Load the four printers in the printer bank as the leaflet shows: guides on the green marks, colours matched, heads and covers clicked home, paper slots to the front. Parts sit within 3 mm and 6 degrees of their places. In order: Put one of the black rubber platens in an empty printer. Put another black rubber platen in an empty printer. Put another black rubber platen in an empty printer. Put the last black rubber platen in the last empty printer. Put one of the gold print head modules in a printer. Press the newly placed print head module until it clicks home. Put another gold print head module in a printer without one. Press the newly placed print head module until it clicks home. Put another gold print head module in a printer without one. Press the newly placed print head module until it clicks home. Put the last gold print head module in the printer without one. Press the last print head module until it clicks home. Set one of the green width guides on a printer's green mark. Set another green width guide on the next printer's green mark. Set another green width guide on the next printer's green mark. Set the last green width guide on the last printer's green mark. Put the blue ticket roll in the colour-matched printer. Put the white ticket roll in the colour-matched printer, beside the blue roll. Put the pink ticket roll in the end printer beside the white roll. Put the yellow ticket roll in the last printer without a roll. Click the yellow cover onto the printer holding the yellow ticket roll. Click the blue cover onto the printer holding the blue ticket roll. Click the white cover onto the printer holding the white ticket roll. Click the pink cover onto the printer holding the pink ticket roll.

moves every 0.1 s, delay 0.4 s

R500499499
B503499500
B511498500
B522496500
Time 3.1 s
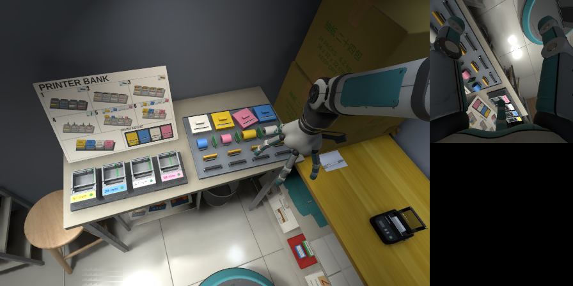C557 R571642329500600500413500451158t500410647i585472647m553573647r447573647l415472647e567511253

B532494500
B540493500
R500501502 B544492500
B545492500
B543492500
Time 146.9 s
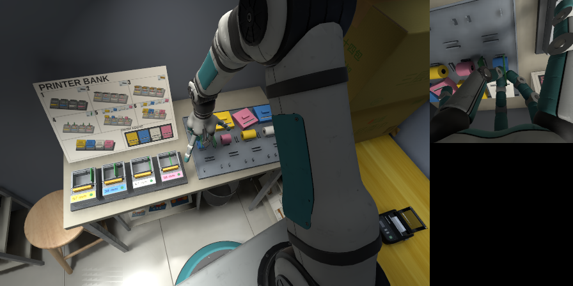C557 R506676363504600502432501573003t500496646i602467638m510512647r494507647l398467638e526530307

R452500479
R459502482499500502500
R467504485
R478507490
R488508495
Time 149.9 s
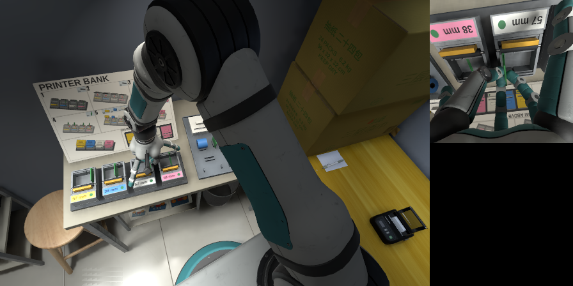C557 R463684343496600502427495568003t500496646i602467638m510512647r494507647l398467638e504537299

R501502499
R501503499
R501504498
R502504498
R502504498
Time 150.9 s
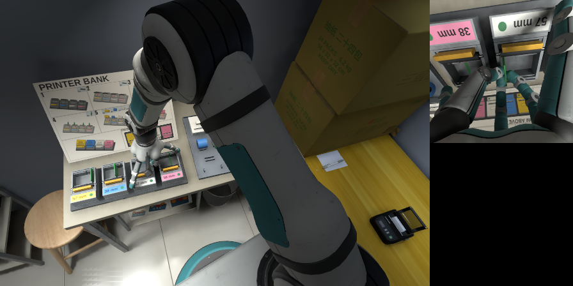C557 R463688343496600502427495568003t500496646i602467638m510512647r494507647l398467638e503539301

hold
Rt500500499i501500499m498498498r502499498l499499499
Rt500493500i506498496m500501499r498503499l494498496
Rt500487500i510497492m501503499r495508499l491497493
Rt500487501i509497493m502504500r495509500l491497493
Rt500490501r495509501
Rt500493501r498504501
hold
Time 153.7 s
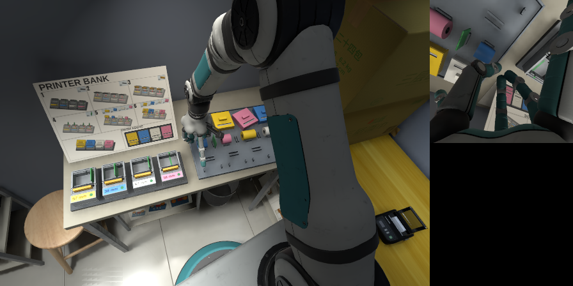C557 R502678365498600501400498503010t500487647i612463630m508510647r493510646l389464631e526532309

R519499509500493499500i502499498
R510499504
R504499501501499500500
Ri501500499
R500499499500500500500
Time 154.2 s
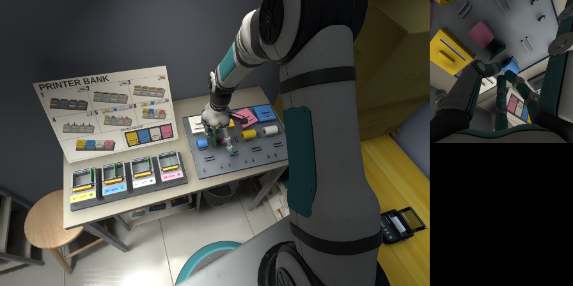C557 R520678374499600500404499473010t500487647i611464631m508510647r493511646l389464631e535534314

hold
R500500499
R500504499
R500511498
R500518498
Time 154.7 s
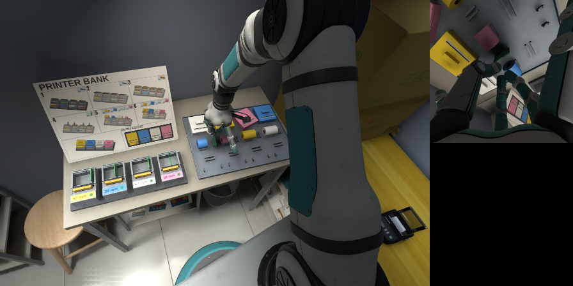C557 R522678375499600500404500472010t500487647i612464630m508510647r493511646l389464631e536535314

R501523499500499500500
R501523499
R501521499
R500515499
R500510499t500501499
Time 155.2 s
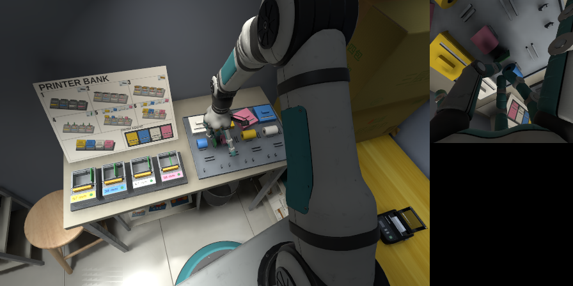C557 R522683375499600500404500472010t500487647i611464631m508510647r493511646l389464631e536538316

R501505499t500505499m497497500r502497500
R501502499t500505500m497496500
Rt500504500m497496500r503496500
Rt500505500m495494501r503496500
Rt500499500m499499499r505495502
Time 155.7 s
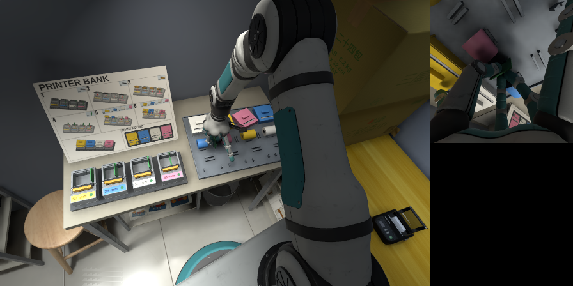C557 R522693375500600500404500471009t500488646i611464631m508510647r493511646l389464631e535545321

Rt500503497i501500499m497497496r503497497l499500499
Rt500504497i499500501m497496495l501501501
Rt500507498i498501502m495495497r503497495l503501502
Ri497501502l502501502
Rt500505498l501500501
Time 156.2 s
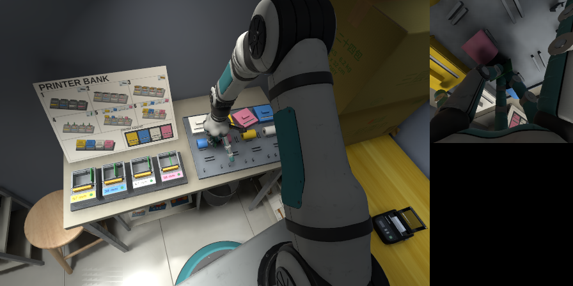C557 R522693375500600500404500471003t500492648i611464631m507508650r493508649l389464631e535545321

Ri498501501
Ri495502504m496494496
R500500499
hold
hold
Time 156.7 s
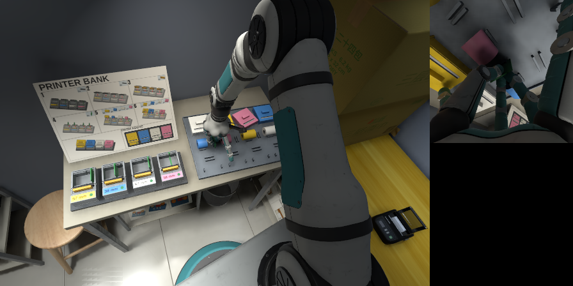C557 R522693375500600500404500471002t500493647i607465634m506508648r493508648l393465635e535545321

R501492499
R499483498
R494474495
R486470491
R473472484
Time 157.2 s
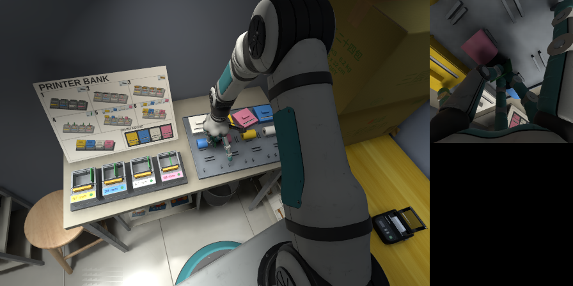C557 R522693375500600500404500471002t500493647i602467638m506507648r493508648l393465635e535545321

R461478477
R454485473
R452491472
R452496472
R454498473
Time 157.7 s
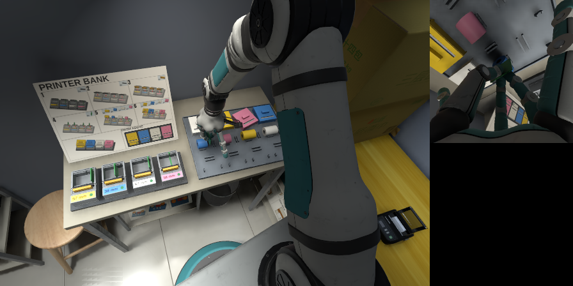C557 R515681371500600500404500471002t500493647i602467638m506507648r493508648l393465635e532535314

R459501476
R467505480
R479508487499499500500
R489509493
R496506497500500501500
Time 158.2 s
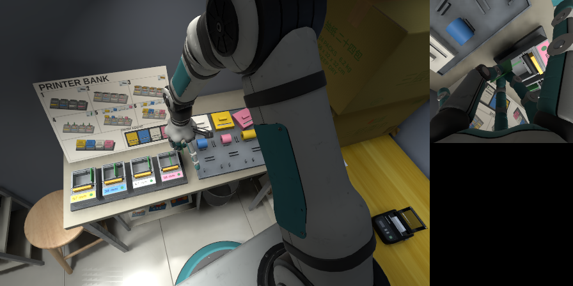C557 R490677356500600501404500471002t500493647i602467638m506507648r493508648l393465635e519531304

hold
hold
hold
hold
hold
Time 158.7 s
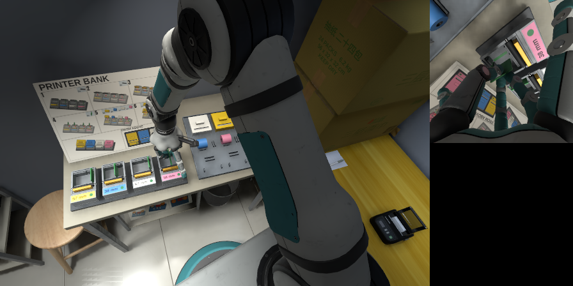C557 R479681349500600500404500471002t500493647i602467638m506507648r493508648l393465635e512534302

hold
R502499500
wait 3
R502501499499501499500
R503503499499502498500
R503504499
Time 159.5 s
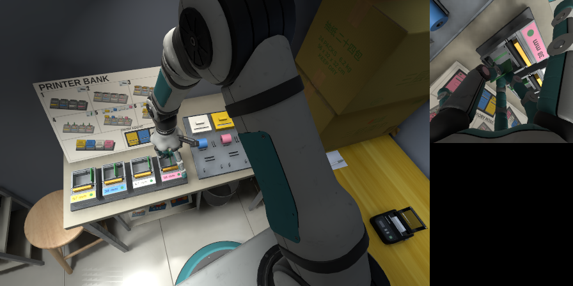C557 R479681349500600500404500470002t500493647i602467638m506507648r493508648l393465635e512533302

R502505499
R502505499
R501505500
R501503501
R501502501
R501503500
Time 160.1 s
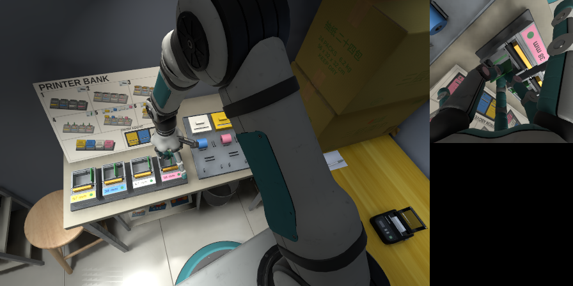C557 R480682349502600499404501472002t500493647i602467638m506507648r493508648l393465635e511535303

R501504499
R501505499
R502505500
R502506500
R501505500
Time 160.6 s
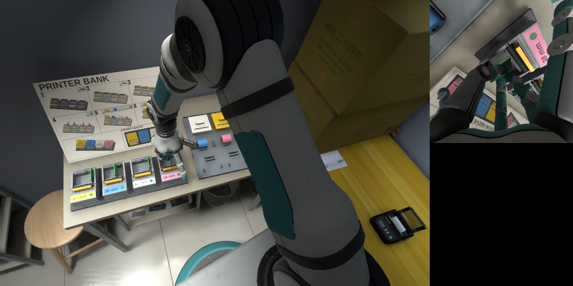C557 R480685349502600499404502472002t500493647i602467638m506507648r493508648l393465635e511537305

R501503499
Rt500504498i499500500m495494496l501500500
hold
hold
Rt500502499m498497498r502498499l499500500
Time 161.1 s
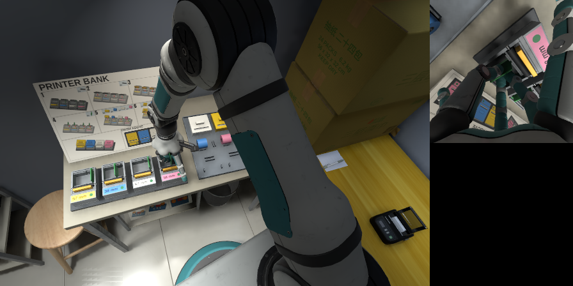C557 R480689349502600499404501472002t500493647i602467638m506507648r493508648l393465635e510539306

Rt500501500m501500500r501500500l501500501
Rt500499500r500501500l500500501
Rm500501500r499501500
Rt500499499m500501499
Rt500499499r499501499
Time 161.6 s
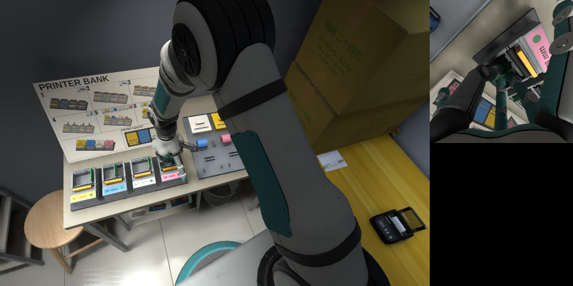C557 R480689349502600499404501472003t500492647i601467638m506507648r493508648l394465635e510539306

Rt500495500i501500500m503504500r497504500l498500499
Rt500495500i506498496m502503499r498503499l496499497
Ri508497494m501502499r500501499l496499496
Ri508497493l495498495
R501495500i506498495
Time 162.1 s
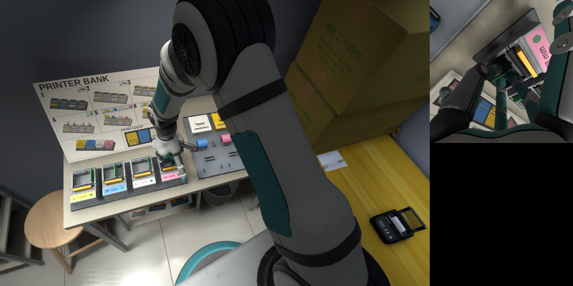C557 R480689349502600499404501472006t500491647i601467638m507509648r492510648l396466637e510539306

R501489500m499500500l494498495
R504485501500505500500t500497500i502499498m501503500r499502500
R507486503500512500500t500494500i501500499m504505500r497505500
R510489506500517500500t500491500m506508500r495508500l496499496
R512493508500519500500t500489500m507509500r493509500
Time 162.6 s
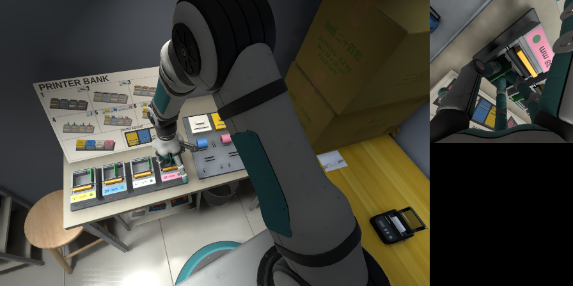C557 R480688349502600499404502472013t500486647i610464631m509511647r491512647l393465635e510539306

R513495508501519500500t500489499m507510500r493510500
R512497507501519500500t500490499m506509500r493509500l497499497
R511498506500519500500t500493500
R511498506500519500500
R511498507501518500500
